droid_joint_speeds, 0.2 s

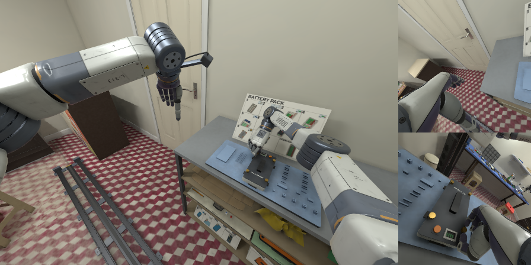R joints 78 42 -79 30 111 -108 -130, 571 -442 40, 0 0 -100, -51 86 0, 8, tips 17 30 106, 18 64 108, 6 43 74, -10 40 66, -21 39 59. L joints 112 11 -83 81 -105 92 -110, 589 -40 341, 0 0 -100, -100 0 0, 96, tips 15 12 123, 21 -106 124, 4 -106 125, -13 -107 122, -28 -104 102. Torso joints 678. Base. Camera 135 -20 556, 79 -18 -58, -23 -97 0

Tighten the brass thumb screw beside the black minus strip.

[0.00, 0.00, 0.00, 0.00, 0.00, 0.00, 0.00, 0.94, 0.004, 0.009, 0.000, 0.002, -0.013, 0.001, 0.000, 0.000, 0.000, 0.000, 0.000, 0.000, 0.000, 0.000, 0.000, 0.00, -0.01, 0.00, 0.00, 0.00, 0.00, 0.00, 0.00, 0.000, 0.000, 0.000, 0.000, 0.000, 0.000, 0.000, 0.000, 0.000, 0.000, 0.000, 0.000, 0.000, 0.000, 0.000, 0.000, 0.000, 0.000, 0.00]
